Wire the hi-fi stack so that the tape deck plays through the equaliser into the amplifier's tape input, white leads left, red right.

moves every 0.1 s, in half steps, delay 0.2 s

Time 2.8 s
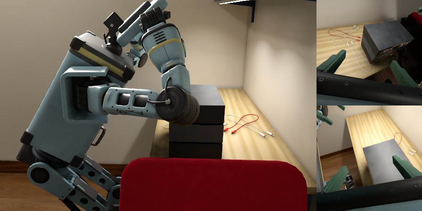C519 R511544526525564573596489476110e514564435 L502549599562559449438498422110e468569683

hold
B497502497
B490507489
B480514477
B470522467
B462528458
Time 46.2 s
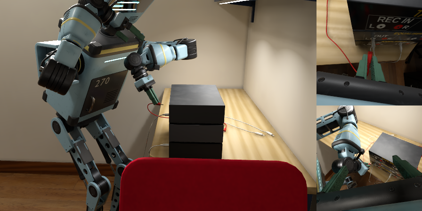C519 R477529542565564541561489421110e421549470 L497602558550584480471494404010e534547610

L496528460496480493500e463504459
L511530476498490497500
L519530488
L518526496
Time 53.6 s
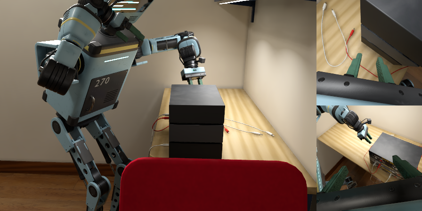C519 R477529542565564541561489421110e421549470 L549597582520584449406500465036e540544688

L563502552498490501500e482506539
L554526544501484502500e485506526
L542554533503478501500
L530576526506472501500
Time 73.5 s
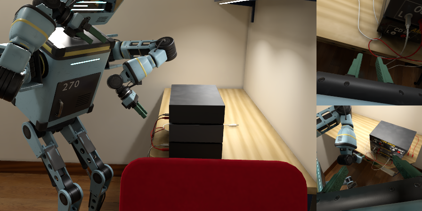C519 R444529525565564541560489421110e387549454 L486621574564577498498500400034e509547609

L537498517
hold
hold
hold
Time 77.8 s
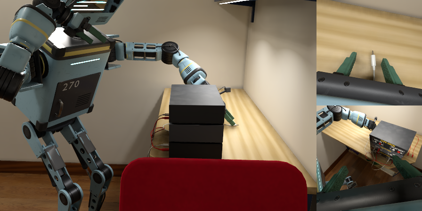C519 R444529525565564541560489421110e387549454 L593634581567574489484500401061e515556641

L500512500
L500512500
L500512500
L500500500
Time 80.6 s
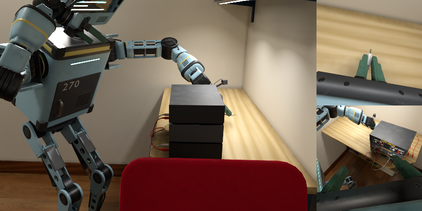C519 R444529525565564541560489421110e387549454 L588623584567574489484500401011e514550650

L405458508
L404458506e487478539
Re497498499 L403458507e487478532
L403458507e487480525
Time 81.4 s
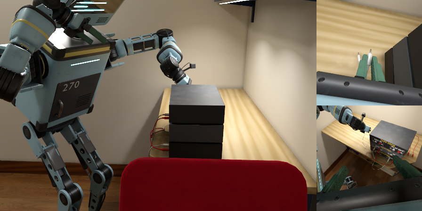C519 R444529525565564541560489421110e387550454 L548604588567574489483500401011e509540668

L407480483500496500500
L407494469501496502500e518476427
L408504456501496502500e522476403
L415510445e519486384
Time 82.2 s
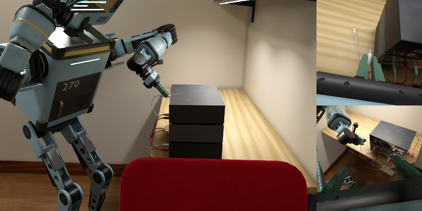C519 R444529525565564541560489421110e386549454 L511598578567574491487500401011e512532641

L473512401
L478510398497498499500
L477512396e469514403
L475512397e463512408
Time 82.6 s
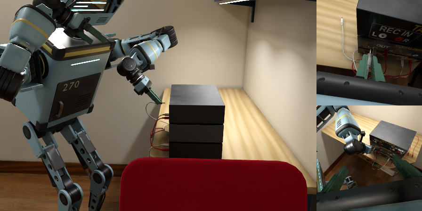C519 R444529525565564541560489421110e387549454 L500601556566574493490500401011e510534617

L476510399497498499500e460514414
L478512402
L483512406
L492518424
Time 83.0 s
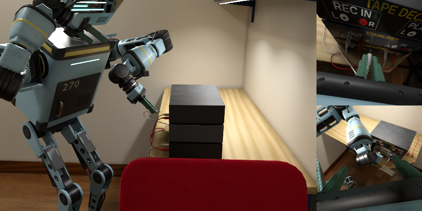C519 R444529525565564541560489421110e387549454 L495604534567574493492499400010e502538596

L505524447499500498500
L518530469
L522530486
L518522495
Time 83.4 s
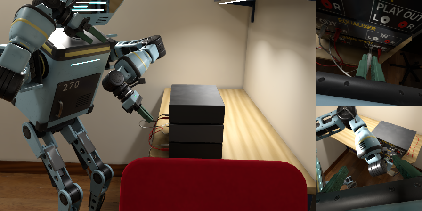C519 R443529525565564541560489421110e387549454 L493607518567574494492498400010e494543584

L512514500
L507506500
hold
hold
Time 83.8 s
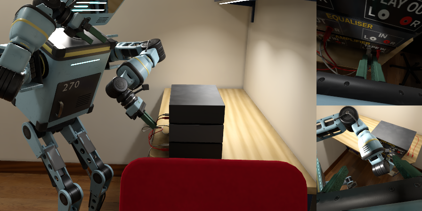C519 R444529525565564541560489421110e387549454 L496612516567574493492498400010e494546583

hold
L504500500
L511502498
L519502497500498500500
L526500496
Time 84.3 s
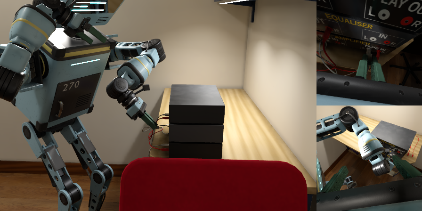C519 R444529525565564541560489421110e387549454 L497613516567574493492498400010e494546584

L526500496
L521502499
L518500498
L516500499
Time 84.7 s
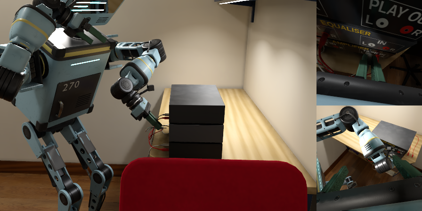C519 R444529525565564541560489421110e387549454 L501613515567574494493498400010e495547585

L513500499
L509500499
hold
hold
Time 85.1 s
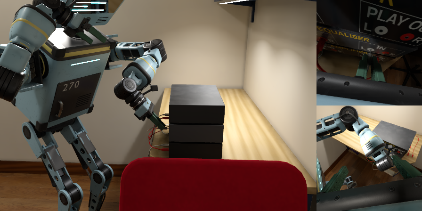C519 R443529525565564541560489421110e387549454 L505613515567574494493498400011e496547585

L504502500500498500500
hold
L504502500500500500500
hold
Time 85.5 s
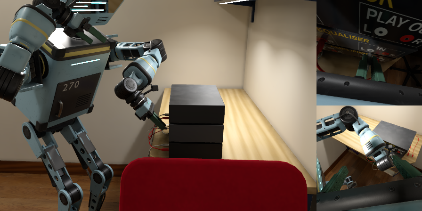C519 R443529525565564541560489421110e387549454 L505613515567574494493498400011e496547585

hold
L512500500
L516500499
L519500500
L519500500
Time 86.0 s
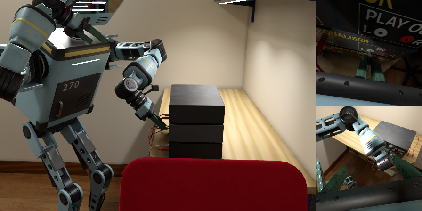C519 R443529525565564541560489421110e387549454 L506613515567574494493498400011e496547586

L522500500
L522500500
L522500500
hold
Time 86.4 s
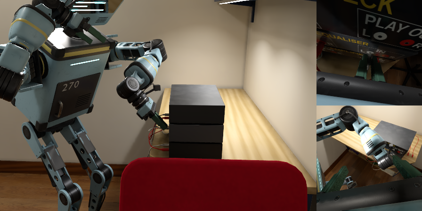C519 R443529525566564541560489421110e387549454 L507613515566575494493498400011e497547586

hold
L506500501
L500500500
L498500501
hold
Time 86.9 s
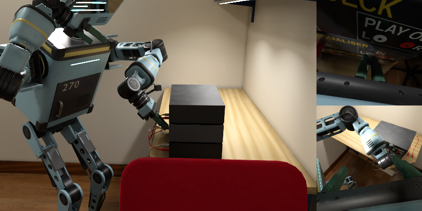C519 R443529525565564541560489421110e387549454 L508613514566575494493498400011e497547587

hold
R497502492502502499500 L498500501500500500515
R496508479503506498500
R491514456505512497500
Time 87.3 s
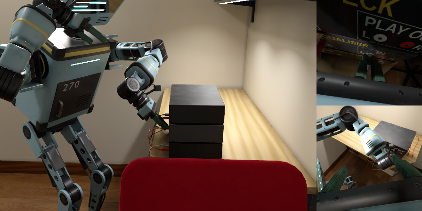C519 R444529525565564541560489421110e387549454 L508613514567574494493498400011e497547586

R486518438506518494500
R484524423509522492500
R482528412511524491500
R483528409509524492500 L496494500
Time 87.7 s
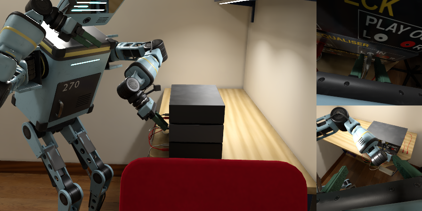C519 R441533515572560536551490415110e377555451 L507613515567574494493498400026e497547586

R483528409508526490500 L488488500
R484524423506522491500e374510521 L483484504e497484495
R485520436505518492500e401506523 L480480506
R487516442505518492500e442528520 L481478507
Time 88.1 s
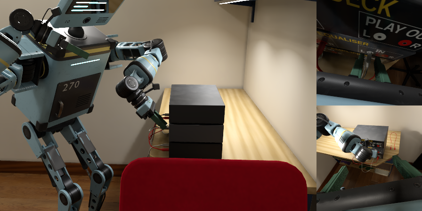C519 R437539495582552526534494406110e351565451 L506611515567574494493498400026e497546586

R489522434505520492500e481568519 L481480522500498500500
R486526421506522491500e496586524 L481478541500496500503
R483528414507524489500 L486480563501496502500
R481528410507526489500 L495486586501494502500
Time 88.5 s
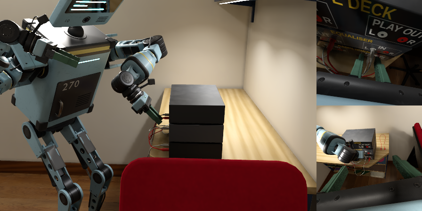C519 R435542484587547517522495403110e337572456 L502607517567574494493498400026e496543587

R482528412505526490500 L503492602501494502500
R485526420504524491500 L505494608503494501504
R488520439503518493500 L505496608503492501500e532484572
R491514460502512496500 L505496608503492501500e525480574
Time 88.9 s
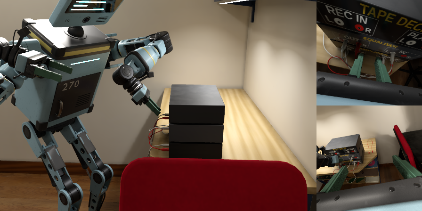C519 R430548462593537501502499400110e336590463 L501604537567574497497498400033e503539598

R496508479501508497500 L506494610503492501500
L504496611501492502503
L510496605500494500500
L518502600503494501500
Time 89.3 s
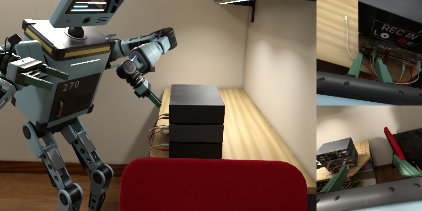C519 R428551455594534494494500400110e336597467 L502602561567575501502499400036e510535615

L535508589503494501500e508500595
L554512574501494502500e503504602
L572520561e498510601
L583526552500496500500e493516590
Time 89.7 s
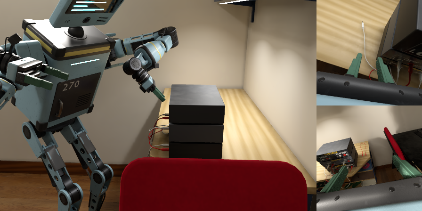C519 R428551455594534494494500400110e336597467 L508603581566575504506500400036e513535635

L592528544500496500500e490520582
L594532535500496500500e490520563
L595534530500496500500
L595536523500494500500
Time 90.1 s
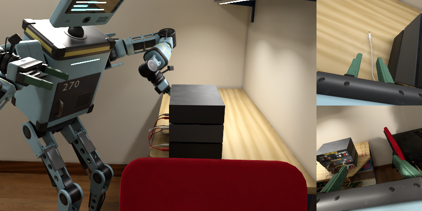C519 R428551455594534494494500400110e336597467 L526609592565575506509500400036e512539655

L592540515500494500500
L587542511500496500500
L573546506500496500500e506516487
L551548498e508516479
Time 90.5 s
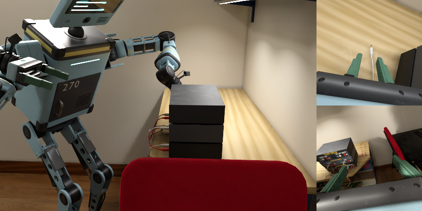C519 R428551455594534494494500400110e336597467 L547617596565576509514500401036e511543662

L530548491500498500500e509520473
L512546485e508520469
L501538487
L499524491
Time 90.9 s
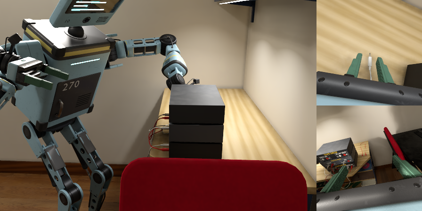C519 R429551455594534494494500400110e336596467 L556626596564576510515500401036e512548658

L498514497
hold
hold
L499500498
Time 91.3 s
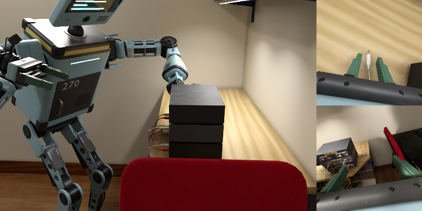C519 R428551455594534494494500400110e336597467 L556632594564576510516500401036e513550654

L501502497
L501508497
L502510499
L502510499
L500510500
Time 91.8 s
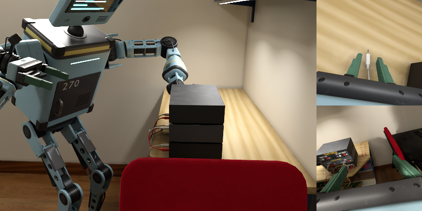C519 R428551455594534494494500400110e336596467 L556633594564576510516500401036e513551654

L500512500
L500512500
L500512500
L500512500
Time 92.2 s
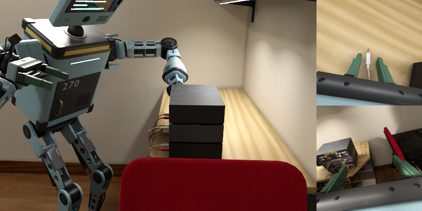C519 R428551455594534494494500400110e336596467 L557635594565576510516500401036e514552653

L500500500
hold
hold
hold
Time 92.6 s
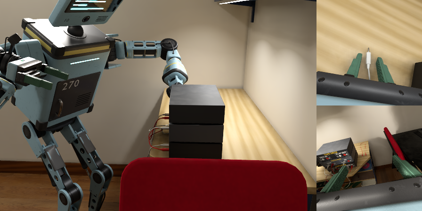C519 R428551455594534494494500400110e336596467 L557636594565576510516500401036e514553653

hold
hold
L500500500500500500464
hold
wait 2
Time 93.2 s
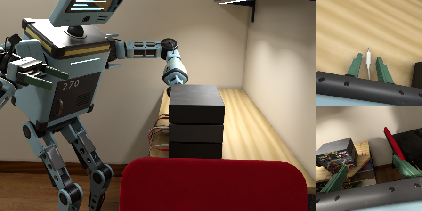C519 R428551455594534494494500400110e336596467 L557636594565576510516500401034e514553653

hold
hold
L499492503
L500482504
L498464508
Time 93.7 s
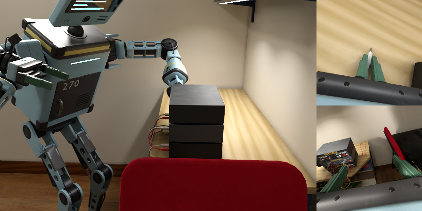C519 R428551455594534494494500400110e336596467 L557636594564576510516500401010e514553653

L492450510
L478440507500502500500
L461436501500506500500e491466527
L439438494500508500500
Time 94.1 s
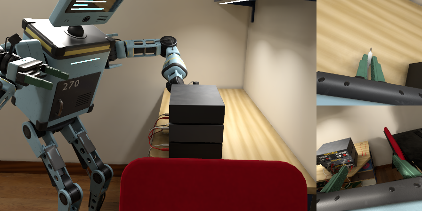C519 R429551455594534494494500400110e336596467 L555628596565576510515500401010e513550657

L423442487500508500500
L414446484501510502500
Re500502500 L413448482501510502500e498472497
L412448477500510500500e501470483
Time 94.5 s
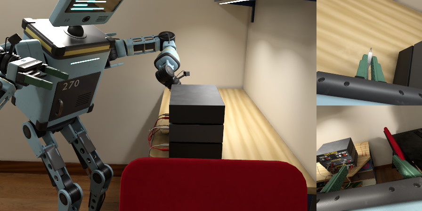C519 R428551455594534494494500400110e336597467 L541614594565576506509500400010e511544662

L412452473500510500500e503470467
L416458461500508500500e508472445
L423466449501506502500e511474427
L429474433501504502500e510476404
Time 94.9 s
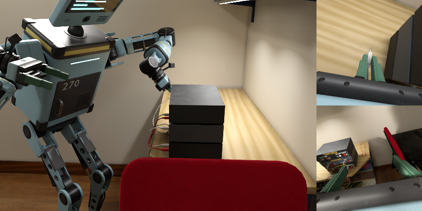C519 R429551455594534494494500400110e336597467 L522604589565576500501499400010e511538659

L435480423500504500500e503478389
L445480414e496482386
L456480407500504500500e488484392
L465480404
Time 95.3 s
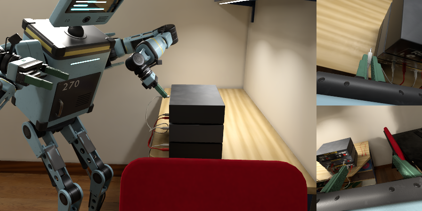C519 R429551455594534494493500400110e336597467 L507598574565576498498500400010e512532639

L472482399
L475480397497502499500
L475480397497504499500
L475478400e462492418
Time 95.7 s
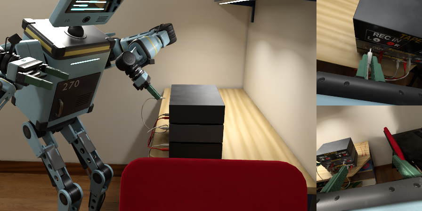C519 R429551455594534494493500400110e336597467 L499594553565576498497500400010e509530616

L475480400500504500500e456490419
L477482401
L482486407497504499500
L492494424
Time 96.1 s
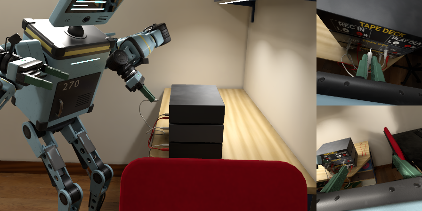C519 R428551455594534494493500400110e336597467 L494589531565576496495500400010e501529598

L503508446
L516520469
L522526486
L518522495
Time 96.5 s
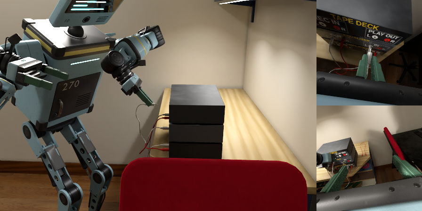C519 R428551455594534494493500400110e336597467 L492589517565576495493499400010e493531587

L512514500
L506506501
hold
hold
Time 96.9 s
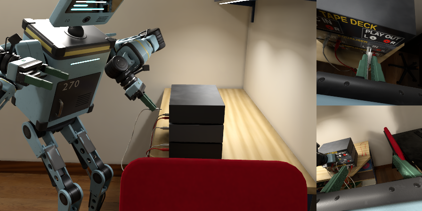C519 R428551455594534494494500400110e336597467 L496593516565576494493499400010e494534586

L500500500
hold
hold
hold
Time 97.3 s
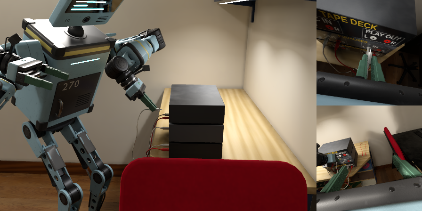C519 R428551455594534494494500400110e336597467 L496593516565576494493499400010e494534586

hold
hold
hold
hold
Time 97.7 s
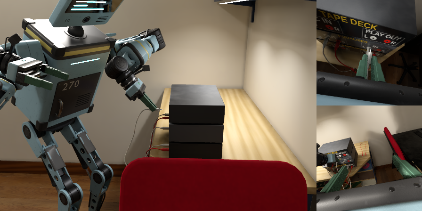C519 R428551455594534494494500400110e336597467 L496593516565576494493499400010e494534586

hold
hold
hold
hold
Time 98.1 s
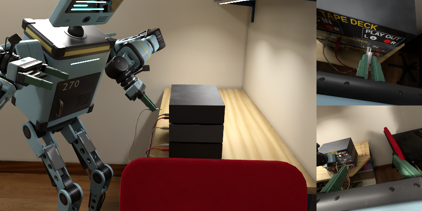C519 R428551455594534494494500400110e336597467 L496593516565576494493499400010e494534586

L502500499
L506500498
L511502498
L518502498
